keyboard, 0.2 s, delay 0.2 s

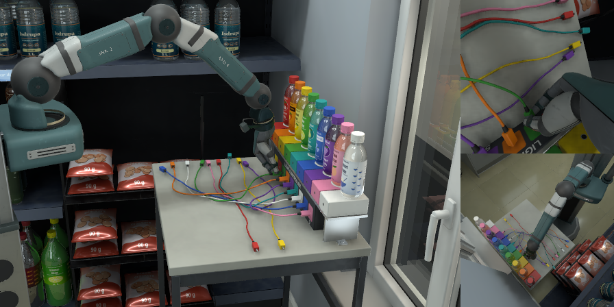R 144 709 1543, 50 75 -43, -29 62 73, 0, tips 18 36 124, 16 59 125, 7 45 63. Base. Camera 752, 1 39 92, 100 -1 0

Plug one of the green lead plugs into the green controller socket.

> x1 thumb 1 2 -1 index 1 -3 -2
